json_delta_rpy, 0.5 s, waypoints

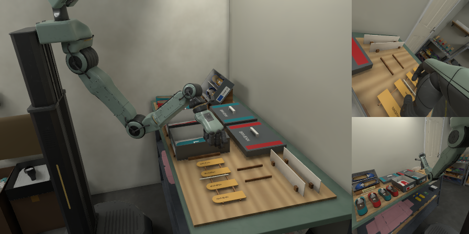R 621 -314 128, 1 0 -100, 38 -93 0, 29, tips 22 23 128, 22 89 130, 8 52 90, -13 49 79. Base. Camera 333 -1349 767, 11 90 -41, 99 -15 -7

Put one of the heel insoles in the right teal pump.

{"arm": {"position": {"x": 8.6, "y": -181.8, "z": -55.3}, "rotation": {"roll": 0.0, "pitch": -0.1, "yaw": -17.3}, "thumb": {"thumb_x": 0.0, "thumb_y": -0.2, "thumb_z": 0.0}, "index": {"index_x": 0.0, "index_y": -0.2, "index_z": -0.2}, "middle": {"middle_x": 0.0, "middle_y": 0.0, "middle_z": 0.1}, "ring": {"ring_x": 0.0, "ring_y": 0.0, "ring_z": 0.1}}, "base": {"forward": -0.1, "left": 0.0, "turn_left": 0.0}}
